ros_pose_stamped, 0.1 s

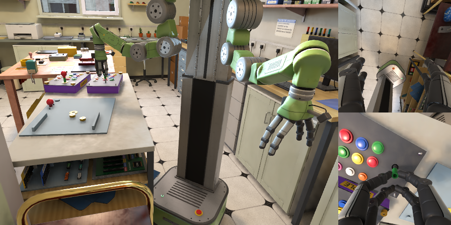R 103 -611 112, 0 0 -100, 46 89 0, 7, tips 18 -10 146, 18 13 146, -18 5 145, -18 -5 146. L 417 462 138, 0 0 -100, 79 -62 0, 126, tips 18 74 147, 18 -74 147, -18 -74 147, -18 74 147. Base. Camera 1109 442 494, -80 -45 -41, -50 86 3
right_pose: {position: {x: 0.1033, y: -0.6113, z: 0.1118}, orientation: {x: -0.235, y: -0.972, z: 0.000, w: 0.001}}
right_gripper: {position: 0.0071}
right_thumb: {thumb_x: 0.0181, thumb_y: -0.0104, thumb_z: 0.1459}
right_index: {index_x: 0.0184, index_y: 0.0127, index_z: 0.1461}
right_middle: {middle_x: -0.0184, middle_y: 0.0054, middle_z: 0.1455}
right_ring: {ring_x: -0.0184, ring_y: -0.0048, ring_z: 0.1457}
left_pose: {position: {x: 0.4166, y: 0.4618, z: 0.1384}, orientation: {x: 0.899, y: 0.438, z: -0.001, w: 0.000}}
left_gripper: {position: 0.1261}
left_thumb: {thumb_x: 0.0184, thumb_y: 0.0740, thumb_z: 0.1466}
left_index: {index_x: 0.0184, index_y: -0.0741, index_z: 0.1465}
left_middle: {middle_x: -0.0184, middle_y: -0.0741, middle_z: 0.1465}
left_ring: {ring_x: -0.0184, ring_y: 0.0741, ring_z: 0.1465}
base: {forward: 0.0000, left: 0.0000, turn_left: 0.000}

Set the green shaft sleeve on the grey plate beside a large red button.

right_pose: {position: {x: 0.1035, y: -0.6110, z: 0.1064}, orientation: {x: -0.235, y: -0.972, z: 0.000, w: 0.001}}
right_gripper: {position: 0.0000}
right_thumb: {thumb_x: 0.0182, thumb_y: 0.0038, thumb_z: 0.1390}
right_index: {index_x: 0.0184, index_y: -0.0099, index_z: 0.1352}
right_middle: {middle_x: -0.0184, middle_y: -0.0145, middle_z: 0.1341}
right_ring: {ring_x: -0.0184, ring_y: 0.0160, ring_z: 0.1339}
left_pose: {position: {x: 0.4165, y: 0.4618, z: 0.1385}, orientation: {x: 0.899, y: 0.438, z: -0.001, w: 0.001}}
base: {forward: 0.0000, left: 0.0001, turn_left: 0.000}
